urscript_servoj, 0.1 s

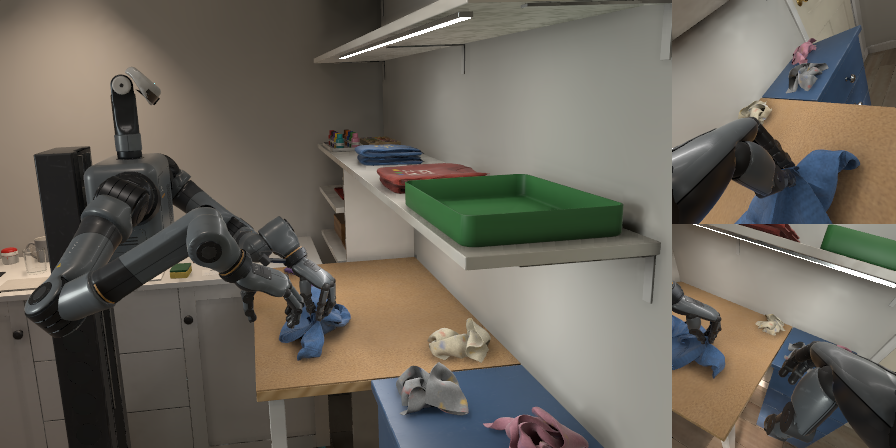R joints -28 49 48 124 87 -83 4, 372 -483 1031, -1 35 -94, 100 2 0, 55, tips 17 11 123, 27 82 125, 6 82 125, -16 83 121. L joints 49 3 -65 90 16 -79 55, 492 -212 917, 0 1 -100, -87 49 0, 0, tips 17 -35 124, 24 -51 125, 6 -52 126, -13 -48 121. Torso joints 681. Base. Camera 350 -1631 1463, 13 97 -22, 99 -15 -4
servoj([-0.4897, 0.8500, 0.8359, 2.1576, 1.5198, -1.4517, 0.0665]) # right
rq_move(109) # right
set_thumb([0.017, 0.011, 0.123]) # right
set_index([0.027, 0.082, 0.125]) # right
set_middle([0.006, 0.082, 0.125]) # right
set_ring([-0.016, 0.083, 0.121]) # right
servoj([0.8571, 0.0447, -1.1423, 1.5666, 0.2789, -1.3813, 0.9576]) # left
rq_move(255) # left
set_thumb([0.017, -0.035, 0.124]) # left
set_index([0.024, -0.051, 0.125]) # left
set_middle([0.006, -0.052, 0.126]) # left
set_ring([-0.013, -0.048, 0.121]) # left
set_torso([0.681])
set_base([0.000, 0.000, 0.0000])

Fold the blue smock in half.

set_middle([0.006, 0.083, 0.124]) # right
set_ring([-0.016, 0.082, 0.121]) # right
servoj([0.8633, 0.0452, -1.1315, 1.5772, 0.2869, -1.3986, 0.9512]) # left
set_thumb([0.021, -0.070, 0.108]) # left
set_index([0.022, -0.030, 0.115]) # left
set_middle([0.006, -0.040, 0.120]) # left
set_ring([-0.012, -0.048, 0.121]) # left
set_base([0.000, 0.000, -0.0004])
